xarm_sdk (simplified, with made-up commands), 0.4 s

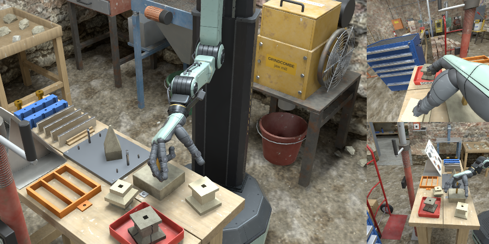R 640 84 138, 44 56 -70, 80 -60 2, 112, tips 20 -10 148, 31 121 151, 8 122 150, -14 48 79. Camera 1648 457 1023, -78 -28 -56, -34 94 0
arm.set_servo_cartesian([639.7, 83.6, 138.4, 178.1, -45.2, 54.2])
arm.set_gripper_position(829)
arm.move_thumb(19.7, -10.0, 148.3)
arm.move_index(30.8, 120.9, 150.6)
arm.move_middle(8.1, 122.1, 150.0)
arm.move_ring(-13.7, 48.0, 79.3)

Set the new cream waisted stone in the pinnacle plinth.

arm.set_servo_cartesian([593.4, 109.1, 124.9, 179.6, -45.2, 53.8])
arm.set_gripper_position(830)
arm.move_thumb(19.6, -10.3, 148.8)
arm.move_index(31.0, 122.5, 150.5)
arm.move_middle(8.1, 122.8, 149.9)
arm.move_ring(-13.7, 48.0, 79.4)
